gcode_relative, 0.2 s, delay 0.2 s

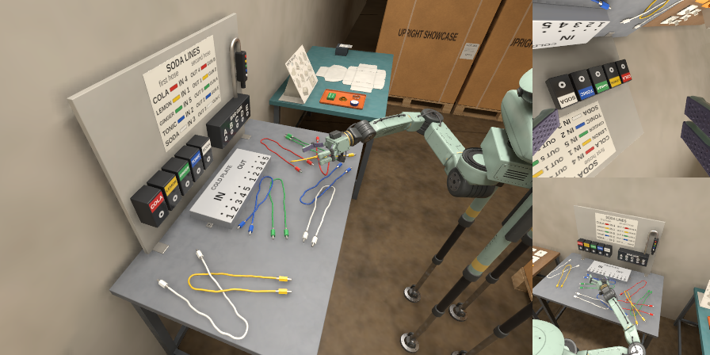R 786 115 257, 67 73 -16, -66 68 32, 120. Base. Camera 588 977 915, 30 -68 -66, -92 -40 -1

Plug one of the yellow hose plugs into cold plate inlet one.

G91 G1 X-9.8 Y-16.8 Z1.2 A0.7 B14.0 C-5.8 S120.0
